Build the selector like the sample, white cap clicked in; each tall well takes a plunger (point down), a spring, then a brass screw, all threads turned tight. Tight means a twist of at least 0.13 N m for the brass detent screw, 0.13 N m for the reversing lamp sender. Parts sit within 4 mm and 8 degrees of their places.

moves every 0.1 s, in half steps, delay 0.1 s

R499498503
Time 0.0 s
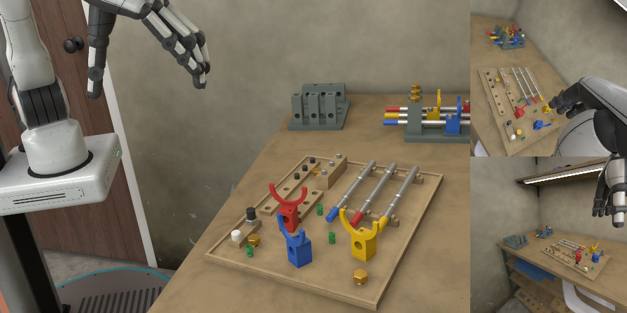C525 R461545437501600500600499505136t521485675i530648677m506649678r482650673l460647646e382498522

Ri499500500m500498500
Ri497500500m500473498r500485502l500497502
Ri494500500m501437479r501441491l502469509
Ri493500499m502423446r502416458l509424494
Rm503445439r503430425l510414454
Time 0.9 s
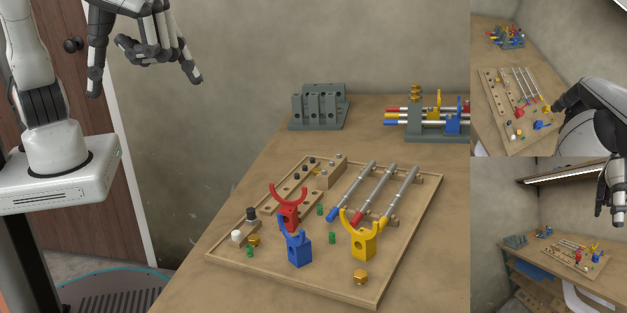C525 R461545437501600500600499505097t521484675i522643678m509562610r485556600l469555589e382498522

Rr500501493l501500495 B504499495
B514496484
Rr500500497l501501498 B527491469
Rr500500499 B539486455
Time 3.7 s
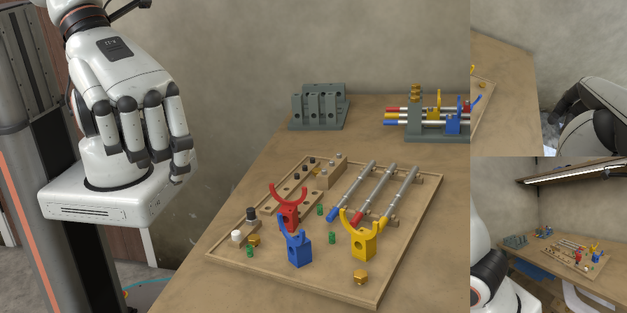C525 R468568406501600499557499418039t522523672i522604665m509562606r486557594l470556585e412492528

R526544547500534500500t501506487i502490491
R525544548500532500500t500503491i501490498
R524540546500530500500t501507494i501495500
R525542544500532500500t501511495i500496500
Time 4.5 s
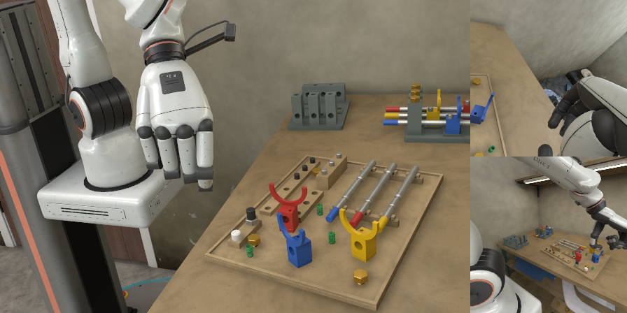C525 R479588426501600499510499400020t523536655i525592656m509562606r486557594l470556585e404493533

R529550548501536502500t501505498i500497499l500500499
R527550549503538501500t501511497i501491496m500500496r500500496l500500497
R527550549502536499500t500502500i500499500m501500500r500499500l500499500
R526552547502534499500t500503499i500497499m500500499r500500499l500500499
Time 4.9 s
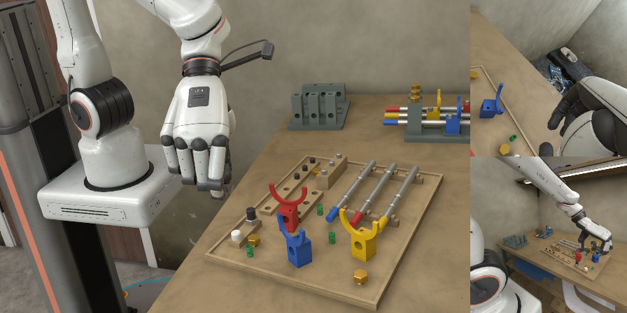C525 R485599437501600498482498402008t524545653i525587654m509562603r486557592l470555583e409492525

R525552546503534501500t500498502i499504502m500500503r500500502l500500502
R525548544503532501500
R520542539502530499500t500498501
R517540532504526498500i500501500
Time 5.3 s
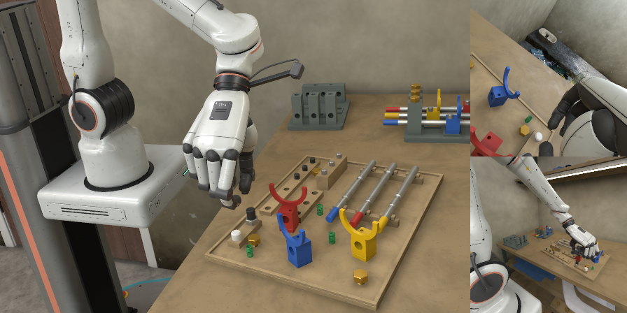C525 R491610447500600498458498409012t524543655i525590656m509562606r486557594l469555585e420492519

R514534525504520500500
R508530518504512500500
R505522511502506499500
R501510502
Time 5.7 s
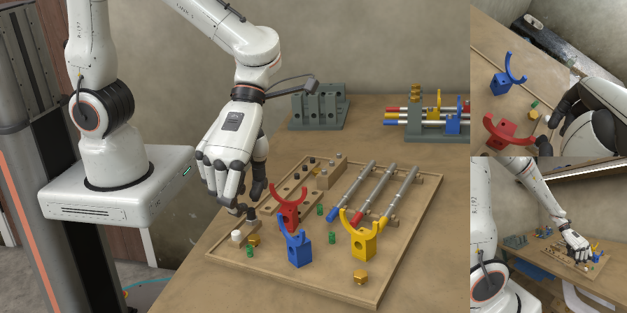C525 R493617451500600499448499414013t524542654i525591656m509562606r486557594l469555585e428494516

hold
R498500501502500499500
R498500501
R497500499500502500500
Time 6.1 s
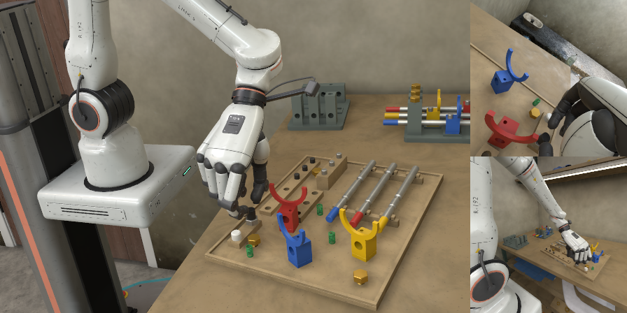C525 R493617451500600499448500414013t524542654i525591656m509562606r486557594l469555585e428494516

R497502499502506499500
R497506499502510499500
R497512499502510499500
R499516498502506499500
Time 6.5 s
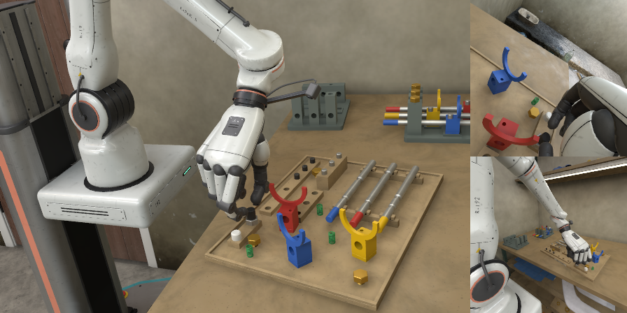C525 R493619451501600500443501418013t524542654i525591656m509562606r486557594l469555585e430494515

R499516498
R498514501
R498508501
R498502501
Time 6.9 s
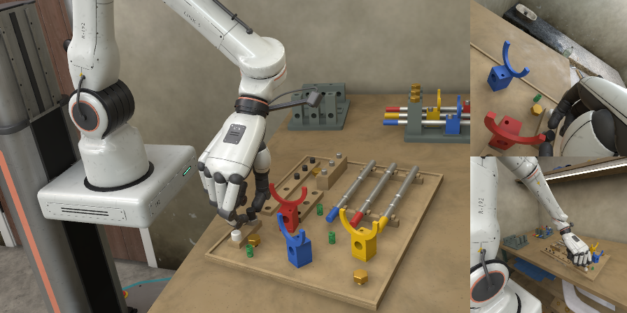C525 R493622451501600501442501418013t524542654i525591656m509562606r486557594l469555585e432495514

hold
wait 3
R497498499
hold
hold
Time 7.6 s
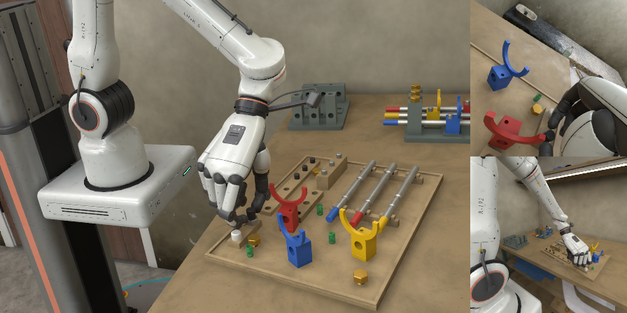C525 R492622451501600501442501418013t524542654i525591656m509562606r486557594l469555585e432494514

Rt500502500i500499500
Rt500506500i500495500
hold
Ri500495500
Rt500502500i500495500
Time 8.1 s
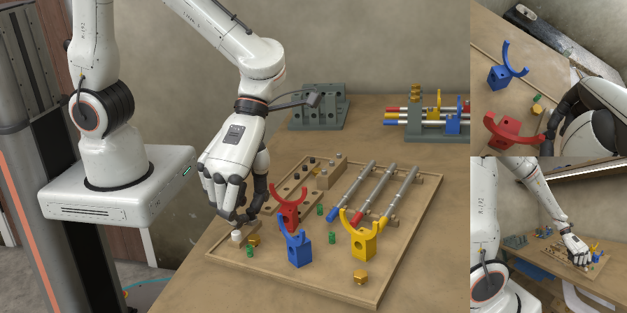C525 R493622451501600501442501418005t524547655i525586656m509562606r486557594l469555585e432494514

Rt500502500i500495500
Rt500497500i501495500
Rt500500499i500499499m500500499l501500499
Rt501504498i501497498m500500496r500501496l501501497
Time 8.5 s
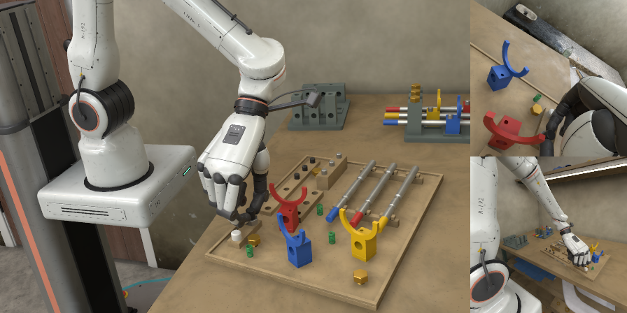C525 R493622451501600501442501418005t524546655i526582657m509561606r486557594l470555585e432494514

Rt501509497i501495497m500499495r500500496l501501496
Rt501507497m500500495r500500496l501501496
Rt501507497i501493497m500500495r500500496l501501496
Rt501507498m500500495r500500496
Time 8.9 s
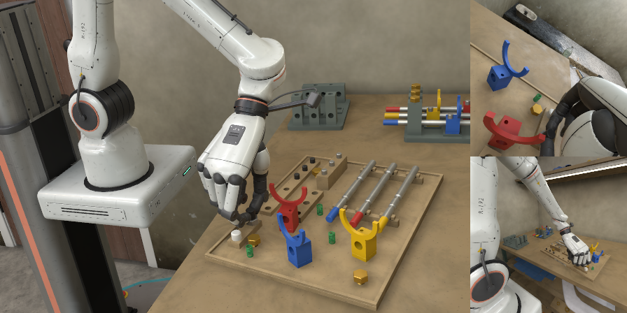C525 R493622451501600501442501418001t525549654i526582656m509561599r486557589l470557580e432494514

Rm500500496r500501496l500501497
Rm500500496r500501496l500501497
Rm500500496r500501496l500501497
Rm500500496r499501496l500501497
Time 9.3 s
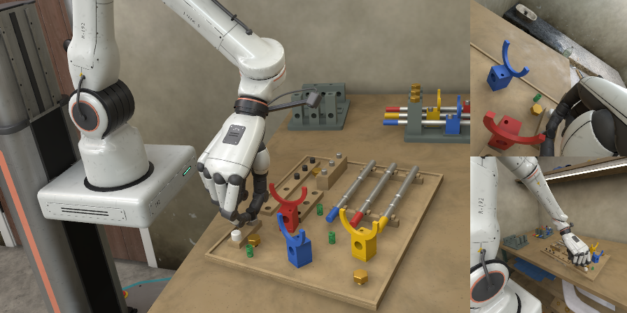C525 R493622451501600501442501418001t525549654i526582656m509561594r486558584l470558576e432494514

hold
Rm500501497r499501497l500501498
hold
R500488500m500502498r500502498
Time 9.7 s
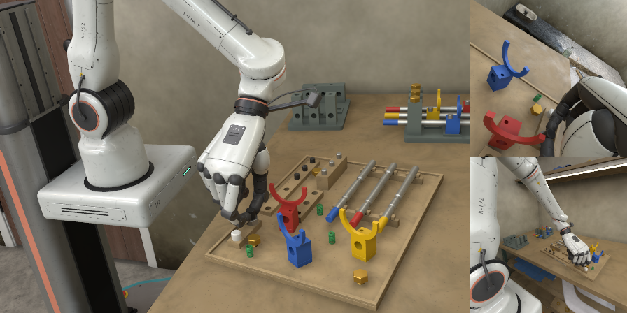C525 R493622451501600501442501418002t525549654i526582656m509562590r485559580l469559573e432494514

R500476500
R498466501
R498460501500496500500
R502450504500490500500
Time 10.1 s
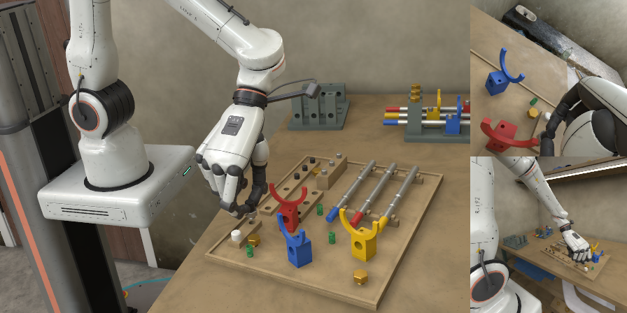C525 R492615451501600501443501418002t524549654i526582656m509564589r486560579l469559573e428493516

R507438510500484500500
R513436518502478499500
R520440528504472498500
R526454537504466498500
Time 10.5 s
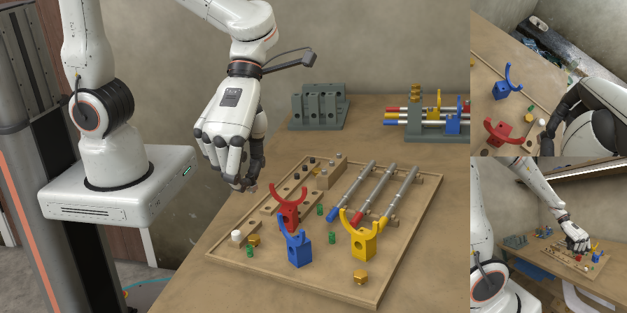C525 R496602455502600502458503409002t524549654i526582656m509564589r486560579l469559573e417492521

R530470541504464498500
R531484543504464498500
R530494546504462500500
R531498547504462500500
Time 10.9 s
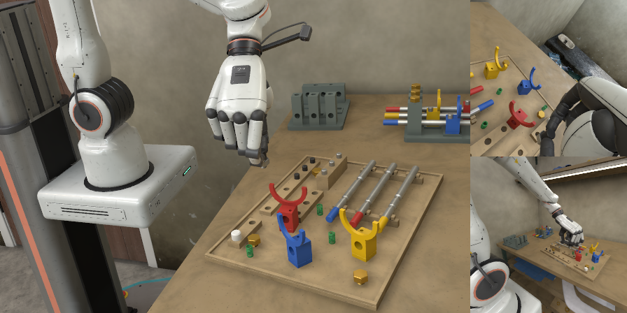C525 R502597465501600504485504401002t524549654i526582656m509564589r486560579l469559573e410492523

R533500547504464498500
R532500545505464497500
R530500546505462497500
R530500546504462498500
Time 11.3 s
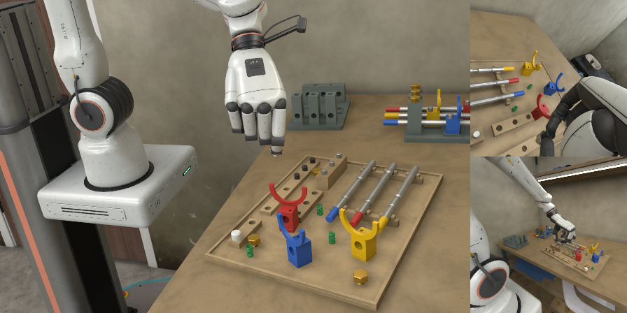C525 R509597476499600507514507401002t524549654i526582656m509564589r486560579l469559573e407492524

R528500546504464500500
R529500548504464500500
R531500547504462498500
R529500548504462498500
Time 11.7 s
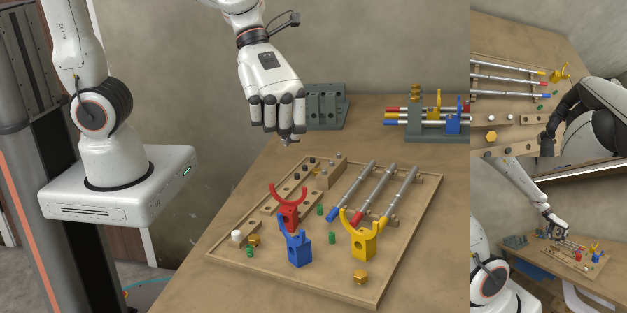C525 R516597486496600507541508409002t524549654i526582656m509564589r486560579l469559573e405493523

R528500546504462500500
R526500547504464500500
R527500549504464500500
R528498551504462498500
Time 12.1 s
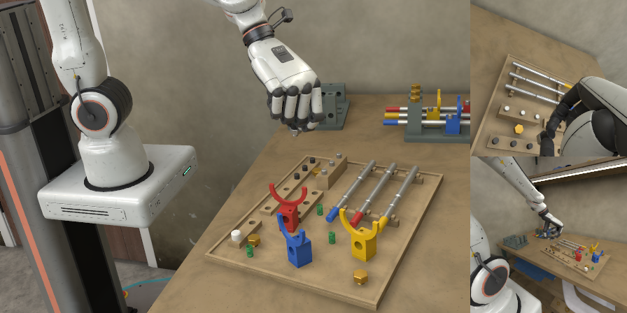C525 R522597497492599507565510425002t524549654i526582656m509564589r486560579l469559573e405493523

R527498549504462498500
R525500550504462500500
R523500549504464500500
R523500549504464498500
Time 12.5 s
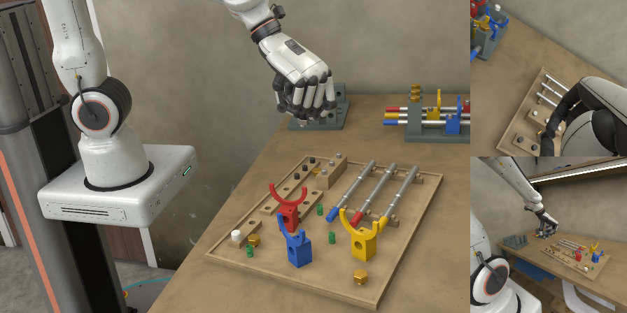C525 R528597509490599505584511447002t524549654i526582656m509564589r486560579l469559573e407492522

R523500549504464498500
R522500552502462499500
R522500552502462499500
R520500552504464498500
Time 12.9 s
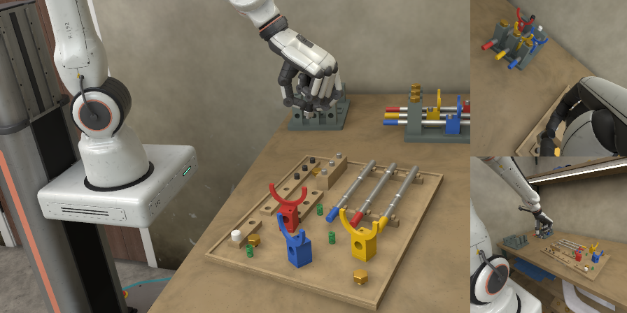C525 R533597520489599502596511473002t524549654i526582656m509564589r486560579l469559573e410492522

R517500552504464498500
R518500553504462498500
R517500552504464498500
R515498552504464498500
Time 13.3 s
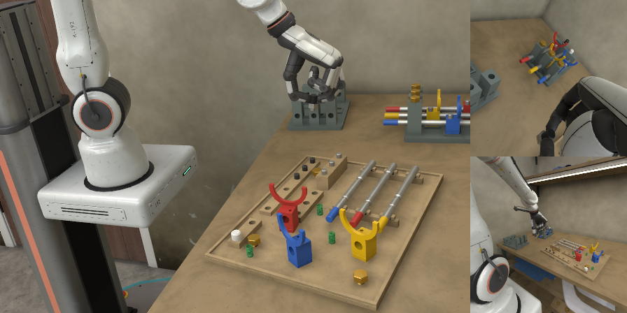C525 R537597532489599498599511501002t524549654i526582656m509564589r486560579l469559573e415492522

R514500553504464498500
R514500553504464498500
R514500553504464498500
R512500554504462498500
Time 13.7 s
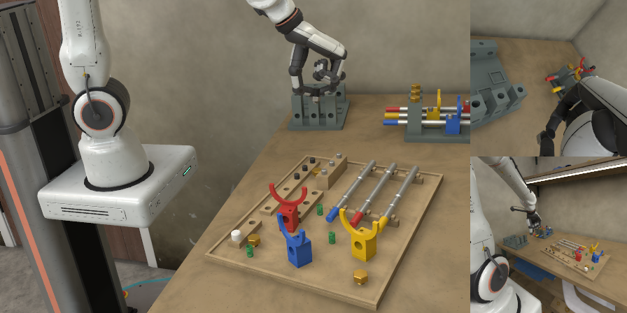C525 R540597544491599495595510529002t524549654i526582656m509564589r486560579l469559573e420492523

R512500554505462497500
R512500554505462497500
R509500553504464498500
R507500554505464497500
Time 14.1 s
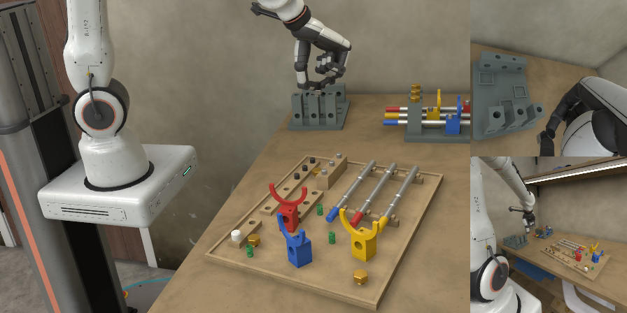C525 R543597556494600494582509556002t524549654i526582656m509564589r486560579l469559573e427493524

R507498554506464499500
R506500552506464499500
R506500552505464497500
R504500538504474498500
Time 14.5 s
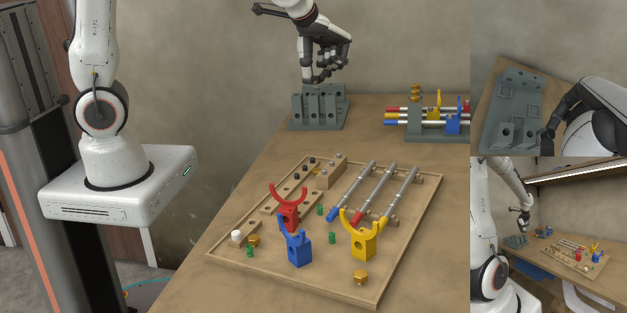C525 R545597568497600494563506577002t524549654i526582656m509564589r486560579l469559573e434495526

hold
hold
hold
R502500523504486500500
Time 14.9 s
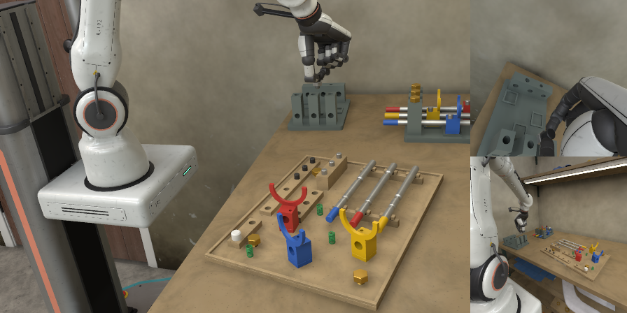C525 R545597570497600495560506580002t524549654i526582656m509564589r486560579l469559573e436495526

R504500547506468499500
R506500555504462498500
R505500553504464498500
R504502556506462499500
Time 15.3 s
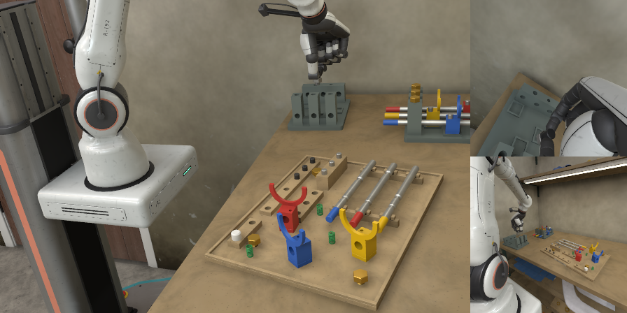C525 R546598582499600497537503593002t524549654i526582656m509564589r486560579l469559573e444498529

R503502554506462499500
R504502551506464499500
R503504554504464500500
R504506556504464500500
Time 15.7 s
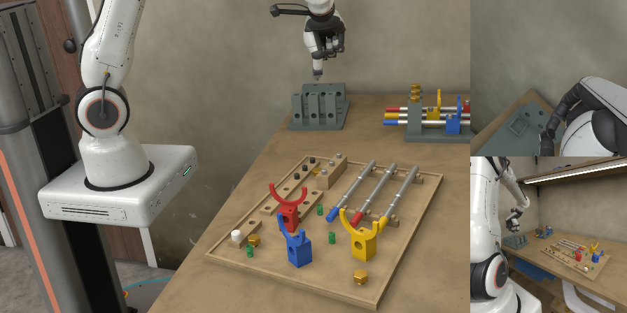C525 R547599594501600500509500600002t524549654i526582656m509564589r486560579l469559573e454503534

R503506554507464501500
R503508549507466501500
R502512547505468502500
R501514541504472500500
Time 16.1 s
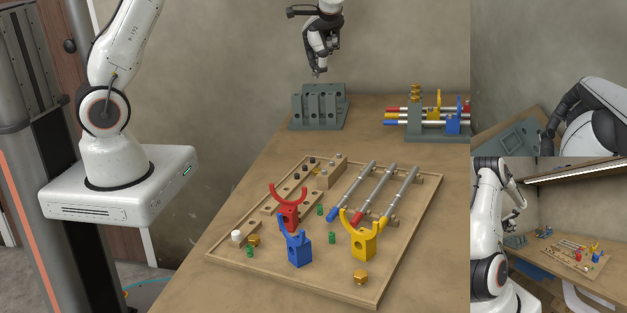C525 R548601606500600503482497598002t524549654i526582656m509564589r486560579l469559573e465511540

R502516532504478500500
R498520519503486501500
R497522508503492501500
R498512501
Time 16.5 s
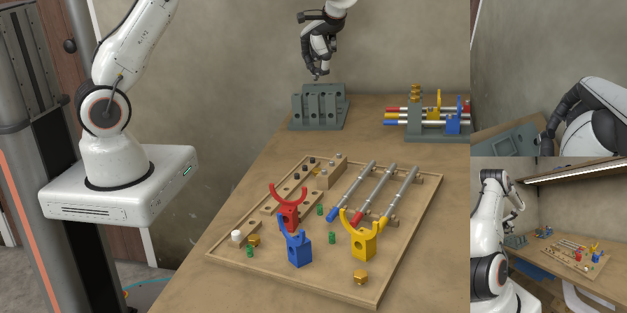C525 R549606611499600505470495595002t524549654i526582656m509564589r486560579l469559573e470516543

hold
hold
R497498499
hold
R496498502497500499500
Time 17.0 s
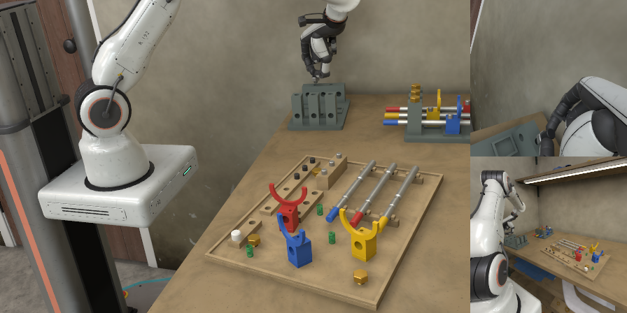C525 R549607611499600506470494595002t524549654i526582656m509564589r486560579l469559573e471516543

R496498502497500497500
R496500502
R497504499
R497504499
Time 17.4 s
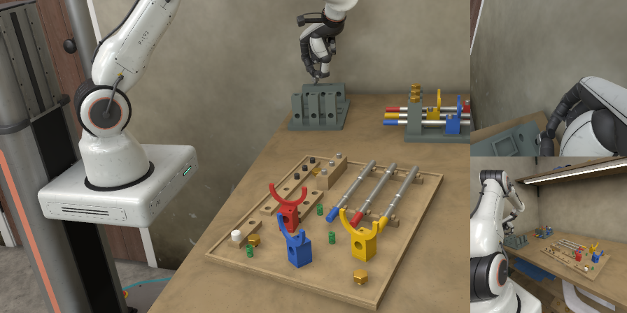C525 R548607611500600504470496595002t524549654i526582656m509564589r486560579l469559573e470516544

R497504499
R497506499
R497506499
hold
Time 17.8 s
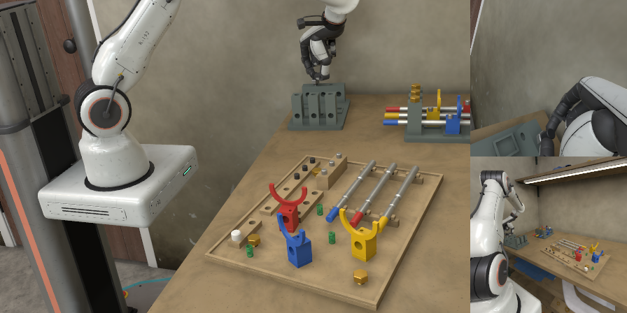C525 R548609611500600504470496595003t524549654i526582656m509564589r486560579l469559573e471516544

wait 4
R497496499
hold
hold
R497498499500508500500t502510495i502490495r500501500
R497498497500520500500t502511495
R497498497499548498500t502512495i502489495
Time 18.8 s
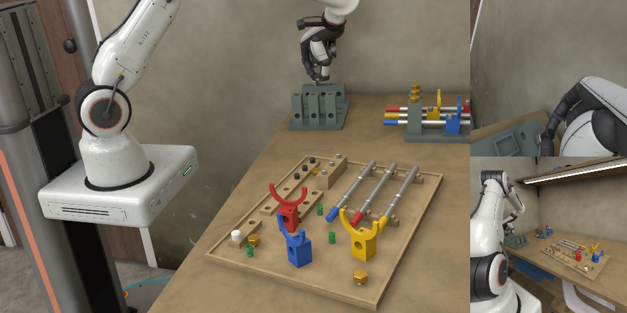C525 R549609611500600504474496597002t524549654i526581656m509564589r486561580l469560573e469515543

R496498495499572498500
R496498495499580498500
R496498495500580496500
R494498496500570496500
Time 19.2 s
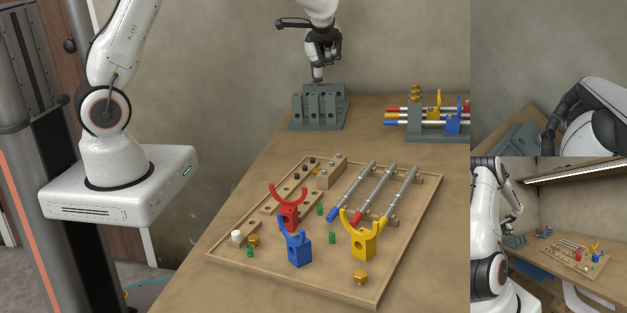C525 R549609611500600503526497597002t524549654i526581656m509564589r486561580l469560573e455504539

R494498496500556496500
R494498496498548496500
R494498496497544497500
R494498496498536496500
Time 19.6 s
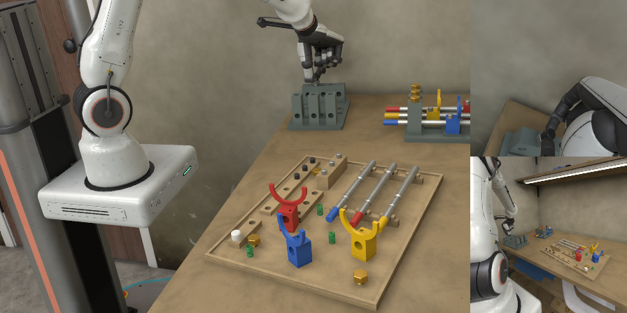C525 R549609610502600502564497577002t524550654i526582656m509564589r486561580l469560573e446500539

R495498498498532496500
R495498498499532498500
R495498498499530498500
R495498498499528498500
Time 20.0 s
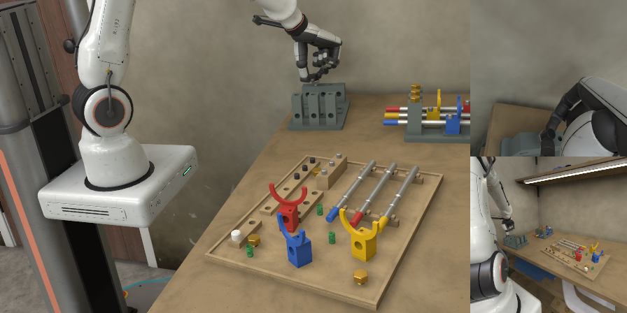C525 R548609610503600502583497556001t524550654i526582656m509564589r486561580l469560573e442499539

R495498498497528499500
R495498498497528499500
R493498499497530499500
R495496498499528498500
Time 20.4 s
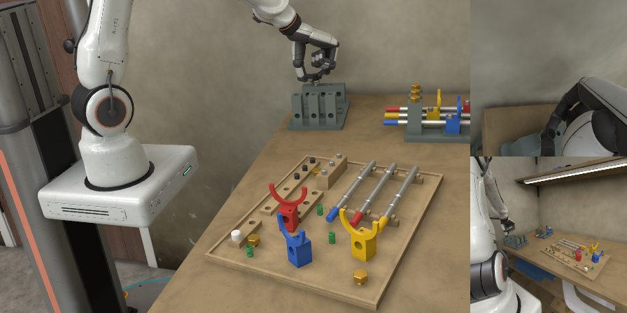C525 R548609610503600501593497536001t524550654i526582657m509564589r486561580l469560573e441498541

R496494500499524498500
R496490500497520499500
R496488500497512499500
hold
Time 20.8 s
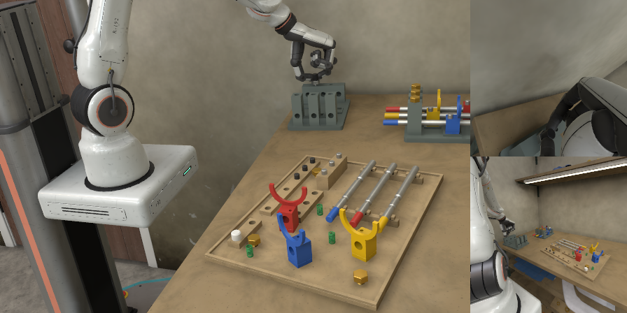C525 R548609610503600500597497523001t524550654i526582657m509564589r486561580l469560573e440499542

hold
Rt503508496i502490495
R497490499497498497500t501503499i501497499
R497492499493496499500t500499500i500501500
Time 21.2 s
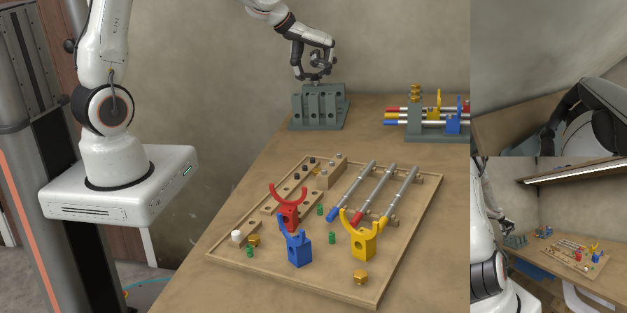C525 R548609610503600499597497522002t525550654i526583658m509564589r486561580l469560573e440499542

R497492499491492500500t499499500
R498494501490490498500t499498500i499501499
R498498501490492498500t500497500i500502499
R498500501490492498500t500494500i499506499m500499503r500499502l500499502
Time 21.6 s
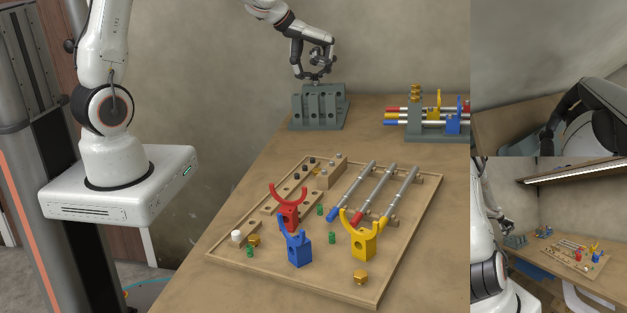C525 R548608609504600492596498528005t524548655i525585658m509564589r486561580l469560573e441499543

R499498498490490498500t500493500i499509499m500499508r500498506l500500504
R499498498491490500500i499505499m500497510r500498505l501497507
R499498498491492500500m500499510r500498509l502496506
R498500501490492498500m499500508l501498506
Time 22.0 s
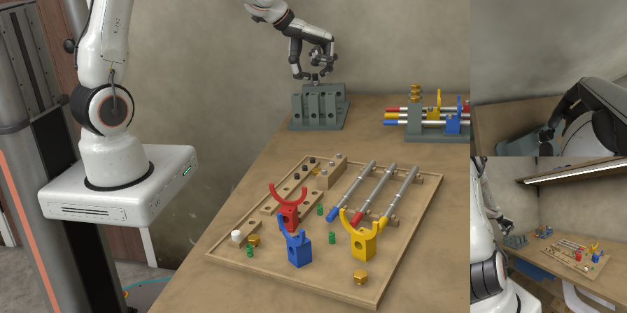C525 R548608609506599485594499535014t524542655i524593657m509561598r486559585l469557578e441499544

R498498501492490497500r500499507l501499504
R497498499496478500500m500500503r500500503
R497498499498464501500m500500502r500500502l500500502
R499498498500458500500i500499500
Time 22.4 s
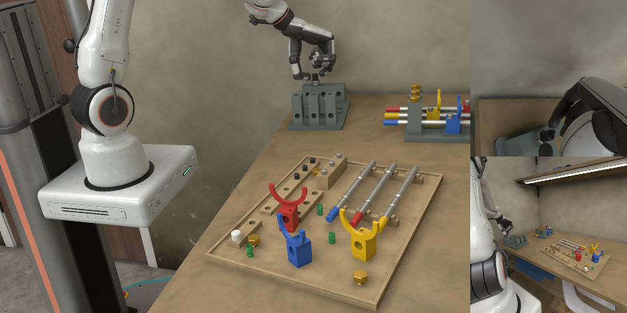C525 R548608609509598481588501547015t524541655i524593657m509561604r486557593l470555583e441499543

R499498498502462499500l500500501
R499498498503466501500
R499498498503468501500
R501498497503468501500
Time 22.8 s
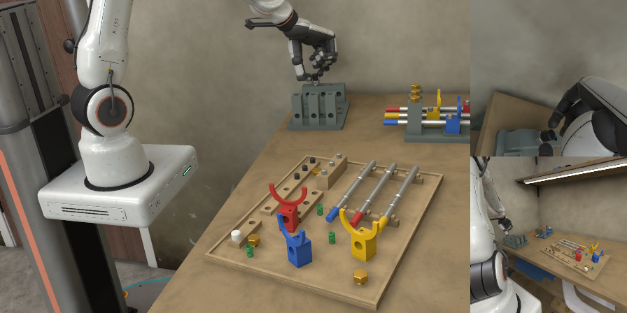C525 R548608610515598484571501570015t524541655i524592657m509561605r486557593l470555584e441499541

R499498498503468501500
R499498498503468501500
R499498498503468501500
R501496497501464502500
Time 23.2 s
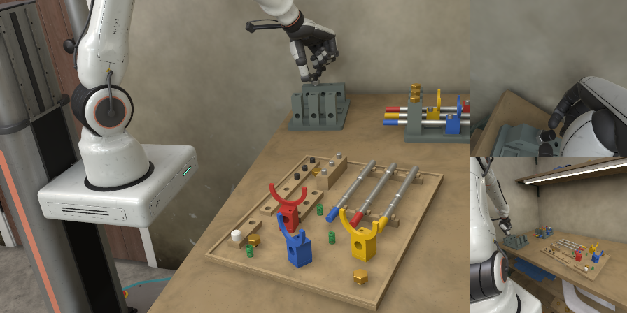C525 R548608610518598488552501586015t524541655i524592657m509561605r486557593l470555584e443499539

R500498500501462502500
R498498501503456503500
R497498499503448503500
R499498498502440504500
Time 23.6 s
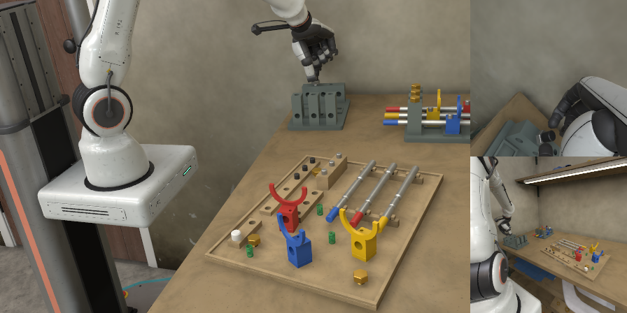C525 R548608611521598495522501598015t524541655i524592657m509561605r486557593l470555584e449501539

R500500500502430504500
R500500500502422504500
R499498498502420504500
R499500498500424504500
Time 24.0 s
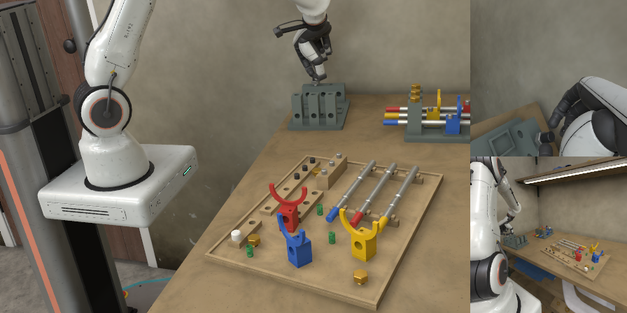C525 R548608612521598507467501594015t524541655i524592657m509561605r486557593l470555585e462509542

R499506498500446504500
R497510499500468504500
R497510497499482503500
R497510499499490503500
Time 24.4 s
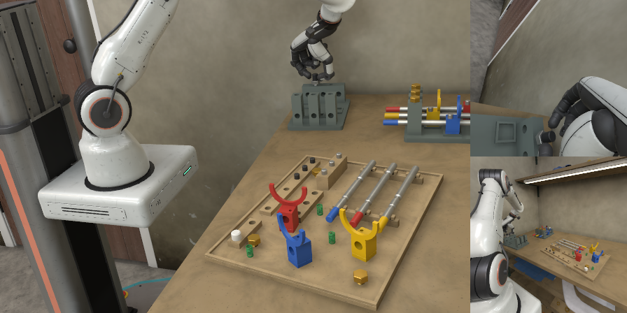C525 R548609612516598514435500576015t524541655i524592657m509561605r486557593l470555585e471517545

R497510499
R497508499
R497502499500500500500
hold
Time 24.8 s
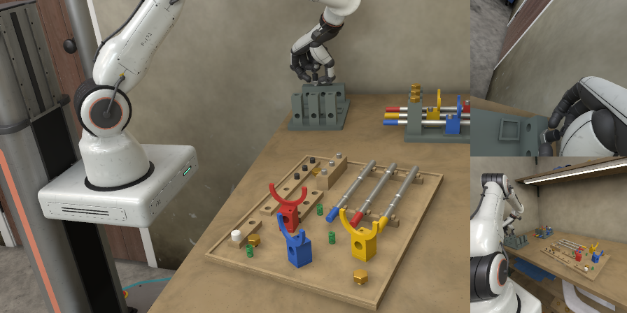C525 R548612612515598514432500574015t524541655i524592657m509561605r486557593l470555585e472518545

hold
Rt500501500i500499500
Rt501505500i501495500
R500498500500502500500
Rt500504500i500494500
R497498499500502500500t500497500i500495500
